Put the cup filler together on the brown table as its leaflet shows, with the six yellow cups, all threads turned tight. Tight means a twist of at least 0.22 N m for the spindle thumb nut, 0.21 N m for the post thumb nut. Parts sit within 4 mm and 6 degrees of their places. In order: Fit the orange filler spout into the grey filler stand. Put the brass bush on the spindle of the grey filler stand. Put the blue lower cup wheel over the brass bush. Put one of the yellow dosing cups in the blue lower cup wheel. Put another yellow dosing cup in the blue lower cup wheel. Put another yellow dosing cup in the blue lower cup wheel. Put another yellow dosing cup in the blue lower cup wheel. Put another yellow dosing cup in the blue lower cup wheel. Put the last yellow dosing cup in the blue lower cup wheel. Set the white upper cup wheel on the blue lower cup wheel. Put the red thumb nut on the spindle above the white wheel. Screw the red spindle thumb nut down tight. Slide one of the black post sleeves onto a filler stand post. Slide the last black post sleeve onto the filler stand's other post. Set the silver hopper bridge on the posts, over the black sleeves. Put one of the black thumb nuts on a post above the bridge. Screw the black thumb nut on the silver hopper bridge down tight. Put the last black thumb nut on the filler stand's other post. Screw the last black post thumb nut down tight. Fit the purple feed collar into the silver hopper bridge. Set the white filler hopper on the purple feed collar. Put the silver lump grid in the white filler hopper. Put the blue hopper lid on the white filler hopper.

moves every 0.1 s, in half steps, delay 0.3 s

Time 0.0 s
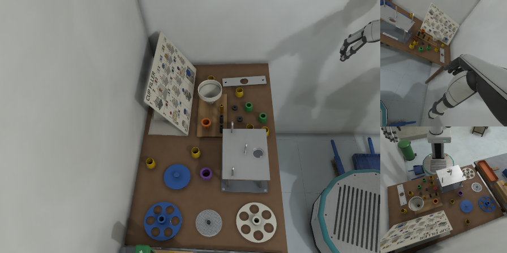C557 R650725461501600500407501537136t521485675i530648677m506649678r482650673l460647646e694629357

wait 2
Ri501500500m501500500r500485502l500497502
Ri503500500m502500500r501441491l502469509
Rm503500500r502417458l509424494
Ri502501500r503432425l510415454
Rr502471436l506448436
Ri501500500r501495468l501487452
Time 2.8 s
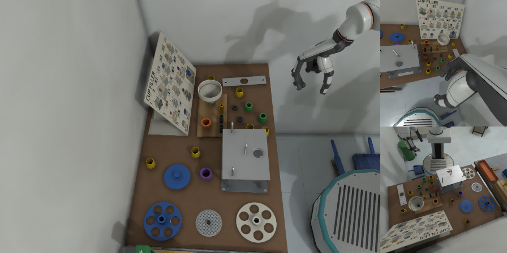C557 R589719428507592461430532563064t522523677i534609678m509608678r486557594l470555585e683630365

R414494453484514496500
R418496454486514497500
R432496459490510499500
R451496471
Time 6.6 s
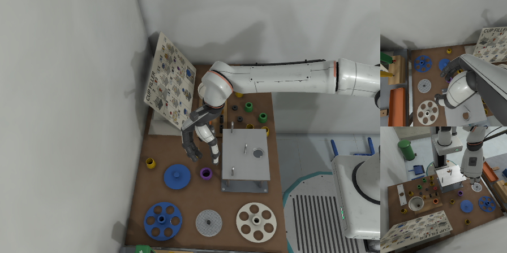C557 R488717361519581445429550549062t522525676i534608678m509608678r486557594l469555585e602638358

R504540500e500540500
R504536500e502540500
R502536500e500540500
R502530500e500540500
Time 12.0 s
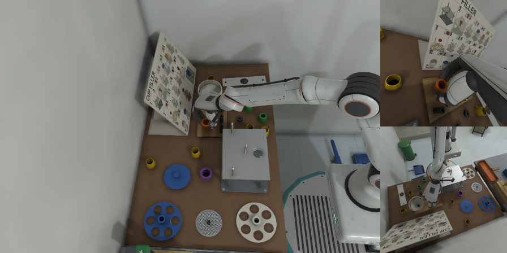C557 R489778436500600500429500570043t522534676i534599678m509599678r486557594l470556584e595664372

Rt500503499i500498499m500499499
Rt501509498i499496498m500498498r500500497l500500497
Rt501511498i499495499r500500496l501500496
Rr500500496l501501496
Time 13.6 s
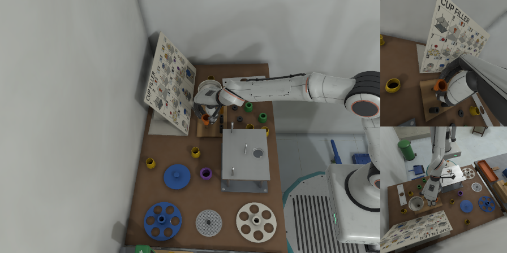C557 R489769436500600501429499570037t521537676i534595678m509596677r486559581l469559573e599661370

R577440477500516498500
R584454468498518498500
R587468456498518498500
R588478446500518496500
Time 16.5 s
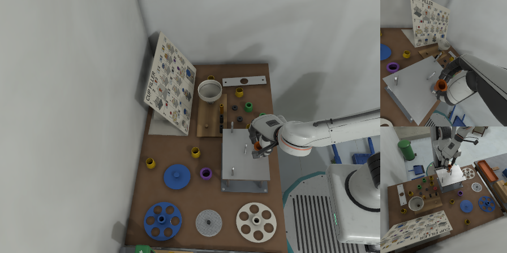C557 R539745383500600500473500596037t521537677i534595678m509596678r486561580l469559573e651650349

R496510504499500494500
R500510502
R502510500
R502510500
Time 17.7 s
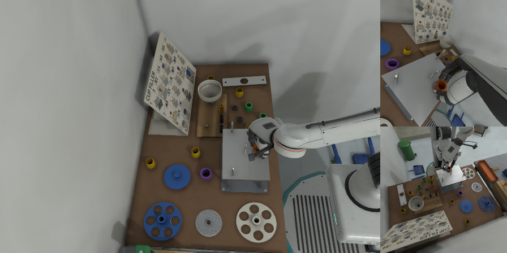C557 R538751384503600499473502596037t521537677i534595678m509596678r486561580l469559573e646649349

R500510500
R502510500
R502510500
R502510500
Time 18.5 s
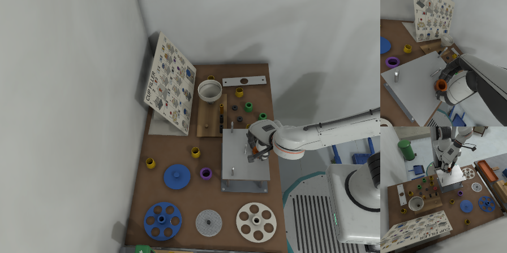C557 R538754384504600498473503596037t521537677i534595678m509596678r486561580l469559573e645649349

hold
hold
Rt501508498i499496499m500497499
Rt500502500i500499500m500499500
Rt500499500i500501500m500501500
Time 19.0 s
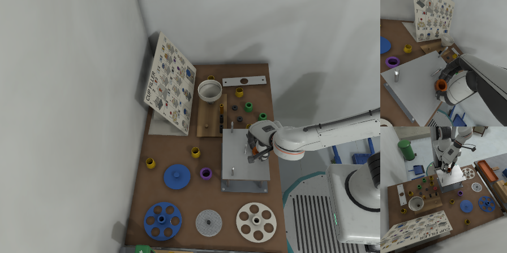C557 R538755384503600499472502596037t521537677i534595678m509596678r486561580l469559573e644649349

Rt500499500i500502500m500502500
Rt500499500i500503500m500503500
Rt500498500i500504500m500503500
Rt501494500i500509500m500506500r500499502l500499502
Ri500510501m500504500r500500505l500498505
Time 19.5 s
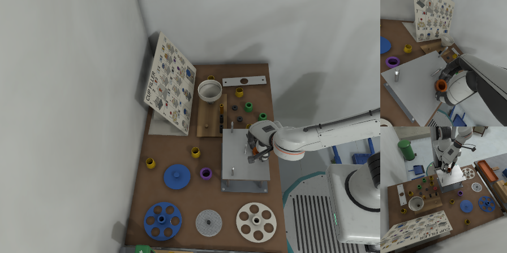C557 R538755384503600499472502596040t521534677i534595678m509597678r486561580l469559573e644649349

Rt500497500i500509501m500503500r500497508
Rr500499504l501498507
R501498506t500507500i500498500m500496500r500497509l501498508
R504484517i500490500m500490500l501499506
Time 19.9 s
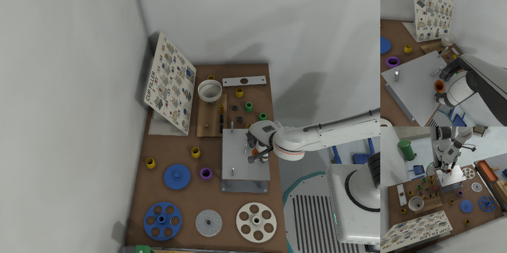C557 R538755384503600499472502596052t522529677i533602678m509603678r486560584l469557576e644649349

R509470533500504500500t500506500i500488500m500494500
R512470561500514500500t500505500i500494500m500495500
R509480587500524500500t500505500i500497500m500497500
R502490597502532500500t500501500i500498500m500499500
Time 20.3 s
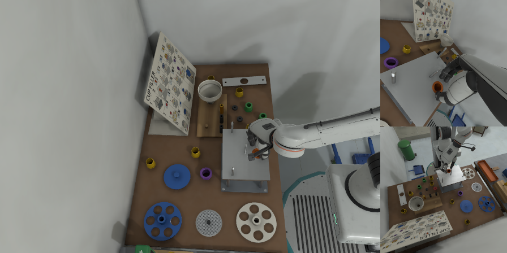C557 R539753386503600498473503596040t522535677i533597678m509596678r486557593l470555584e645649349

R495496596502536500500t500505499i500496499m500497499r500501498l500500499
R485500593504536500500t500502500i500499500m500499500r500501500l501500500
R479502590504536500500i500501500r500500501
R472506584504536500500
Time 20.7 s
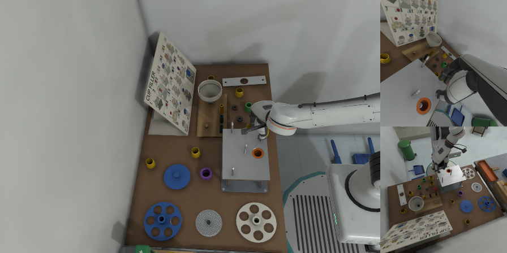C557 R540749402503600497489503599032t522539677i533592678m509593678r486557594l470555585e642649348

R466506579504536500500
R460508576504536500500
R455510574504536500500
R449512569504534500500
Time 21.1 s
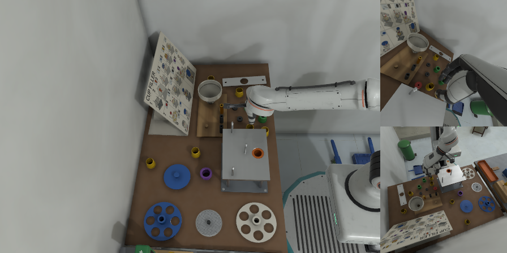C557 R535750423501600497519503598030t522541677i533592678m509592678r486557594l470555585e625650354

R443514565504534500500
R438520560504534500500
R432528556502534500500
R431540545502532502500
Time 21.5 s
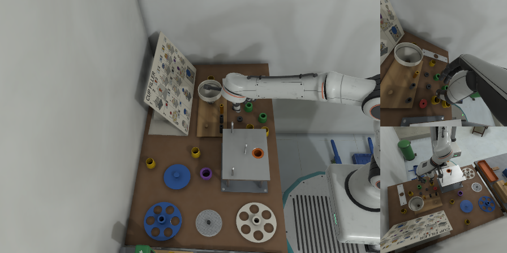C557 R525752440501600498545501589030t522541677i533592678m509592678r486557594l470555585e606657364

R440548534502526502500
R462546518502516502500
R483536506502506502500
R496516500
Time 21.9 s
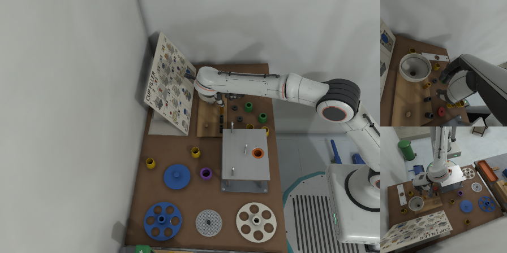C557 R510759451501600499566500575030t522541677i533592678m509592678r486557594l470555585e584673376

R500502498502500502500
hold
hold
hold
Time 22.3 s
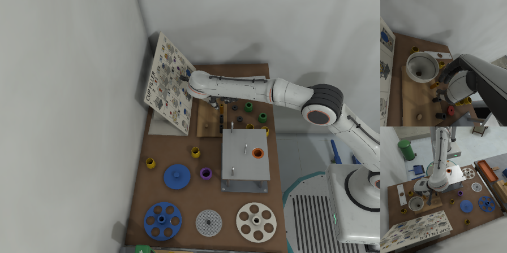C557 R506766453501600499570500571030t522541677i533592678m509592678r486557594l470555585e577682380

hold
hold
R502496498
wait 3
R503508508
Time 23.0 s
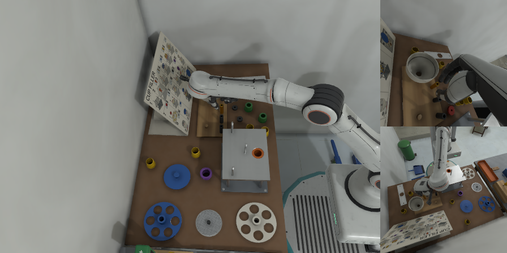C557 R506766453500600500570500571030t522541677i533592678m509592678r486557594l470555585e577682379

R504518517
R504530517
R503534508t500504500i500497500m500497500
R502532502t500504499i500499500m500499500r500500499
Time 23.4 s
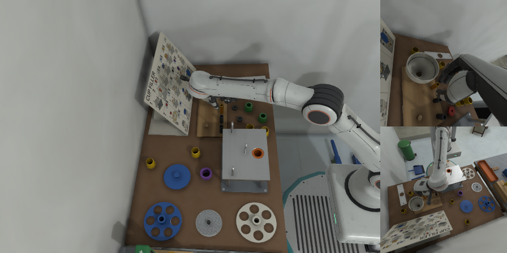C557 R507767454500600500570500571030t522541677i533592678m509592678r486557594l470555585e577682380

R502524498t500508498i500497499m500497499r500500497l500501498
R502510498t500501500i500499500m500499500r499500500l499500500
Rt500504499i500497499m500497499r500500499l500500499
Rt500507498i500496499m500496498r500501496l501501496
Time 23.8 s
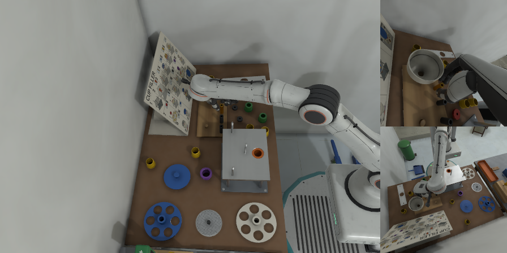C557 R507774456500600500570500571024t522545676i533590678m509591678r486557594l470555585e576685381

Rt500501500i500497500m500497500r500500501l501500501
Rt499499501m500497501
Rt499498502i500498501
Rt500501501i500497501m500496501
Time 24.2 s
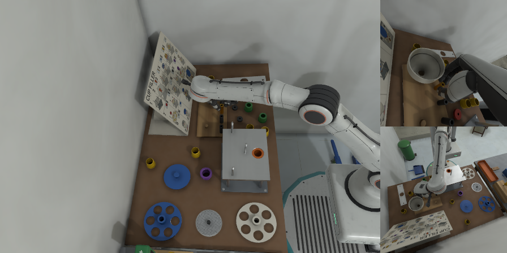C557 R507775456500600500570500571016t522550675i533587677m509587677r486557591l470556582e575685381

Rt500504500i500496500m500496500
Rt500505500i500494500m500495500
Rt500500499i500494500m500499500
Rt500503499i500498499m500498499r500500499l500500499
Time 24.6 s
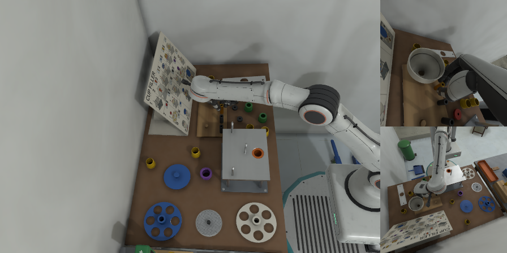C557 R507775456500600500570500571012t521550677i533584678m509583678r486557594l470555585e576685381

Rt501509497i499498498m500496498r500501496l500501497
Rt501510497m500496498r500500496l501500496
Rr500500496l501501496
Ri499497499r500500496l501501496
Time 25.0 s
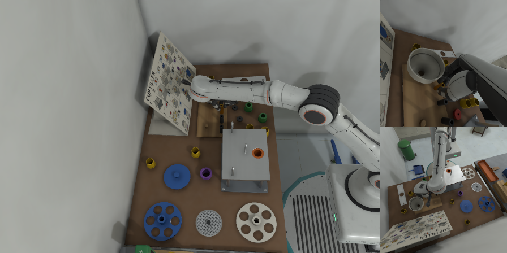C557 R507775456500600500570500571009t521550677i534580678m509581678r486557593l470556584e576685381

Ri499496499m500495498r500500496
Rr500501496l500501497
Rr500501496l500501497
Rt500508498r500501496l500501497
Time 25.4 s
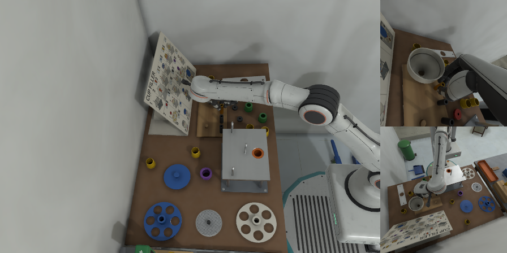C557 R507775456500600500570500571008t522552676i534582678m509582678r486557588l470557579e575685381

R500482500r500501496l500501497
R500464498t500509498l500501497
R502444496500498500500m499495497r499502498
R503432494500496500500t501510497i499495498m499494497
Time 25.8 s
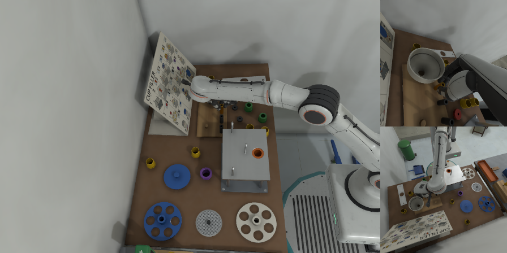C557 R507775456500600500570500571008t522552676i533581678m509581678r486558583l469558575e575685381

R506418484500486500500t501511497r499502499
R509410471500474500500
R514412457500468500500
R517424449500468500500
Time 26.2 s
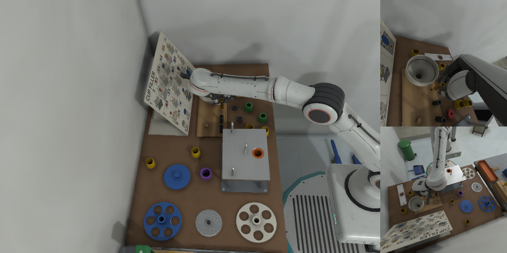C557 R507763455500600500568500573007t522552676i533581678m508581678r486560580l469559573e578682380

R518434443500466498500
R518440437500466498500
R518444437500468500500
R518448436500466500500
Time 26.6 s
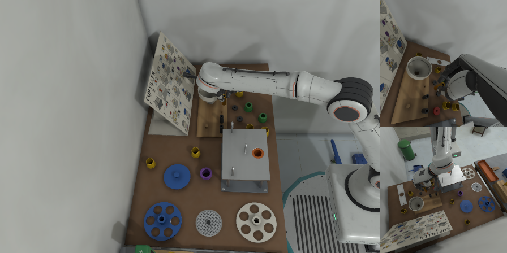C557 R510745445500600500549500587007t522553676i533581678m508581678r485561580l469559572e589668372

R520452438498466500500
R520454436498466500500
R520454436498466500500
R520456436498466500500
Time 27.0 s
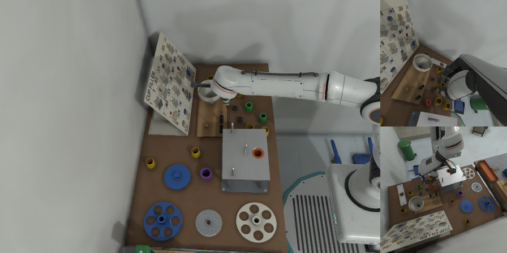C557 R513734432501600500524499597007t522553676i533581678m508581678r485561580l469559572e604657362

R521458434498466500500t500510497
R521460432500466502500
R521462428500466502500
R523464426498466500500
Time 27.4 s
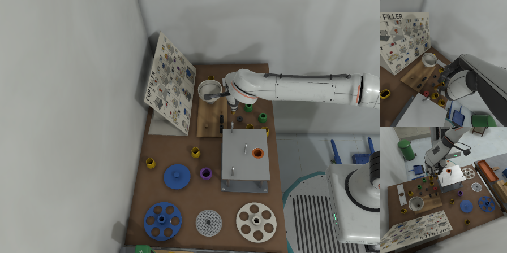C557 R517726419501600500501500600007t522553676i533581678m508581678r485561580l469559572e619651355

R524470420498466500500
R524480420498466500500
R524502422498468500500
R521526432498472500500
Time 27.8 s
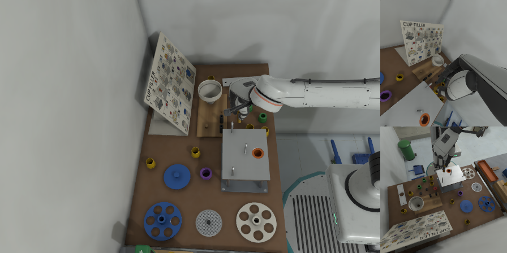C557 R522717401500600501472499596007t522553676i533581678m508581678r485561580l469559572e635649350

R514540455496482500500
R506538482496492500500
R502522496
hold
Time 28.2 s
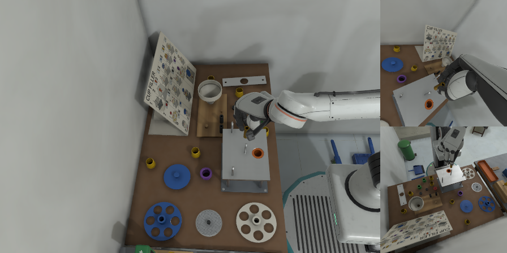C557 R526719385500600501451499587007t522553676i533581678m508581678r485561580l469559572e648649348

hold
R500500502
hold
R500504500
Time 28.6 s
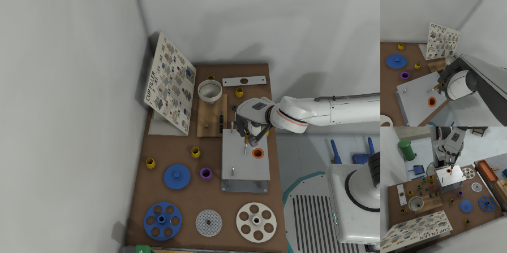C557 R526724384501600500449500586007t522553676i533581678m508581678r485561580l469559572e649650348

R500508500
R500510500498500500500
R502508502
R502508504
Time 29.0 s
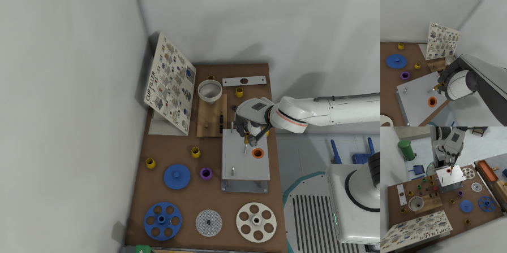C557 R526724384501600500449501586007t522553676i533581678m508581678r485561580l469559572e649650348

R502506504
R500504502
R502504502
R502504500
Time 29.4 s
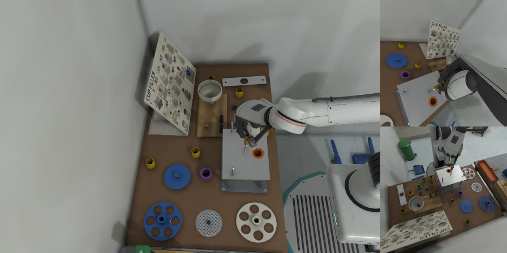C557 R526727384501600499449501586007t522553676i533581678m508581678r485561580l469559572e649649348

R502506500
R500510500
R500510500
R500510500
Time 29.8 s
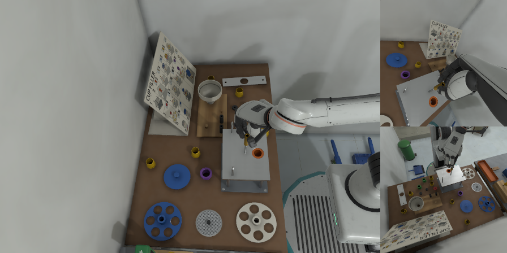C557 R526728385501600499449501586007t522553676i533581678m508581678r485561580l469559572e648649348

R502510500
R502510500
R502508502
R500510502
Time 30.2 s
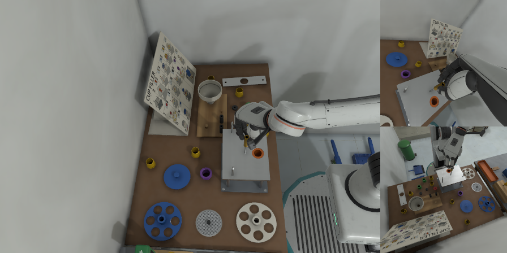C557 R526730384501600499449501586007t522553676i533581678m508581678r485561580l469559572e648649348

R500510500
R502510500
R502510500
R500510500
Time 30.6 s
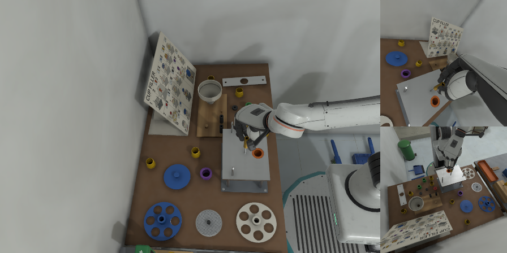C557 R526733385501600499449501586007t522553676i533581678m508581678r485561580l469559572e648649348

R500510500
R502510502
R502510502
R500510500
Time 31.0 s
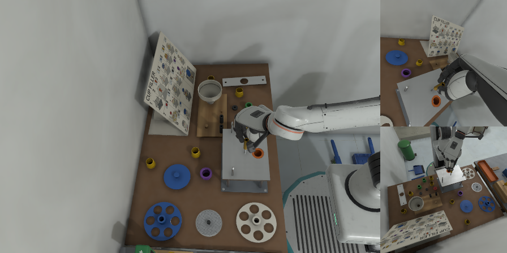C557 R526735384501600499449501586007t522553676i533581678m508581678r485561580l469559572e647649348

R500510500
R502510502
R502510502
R500510502
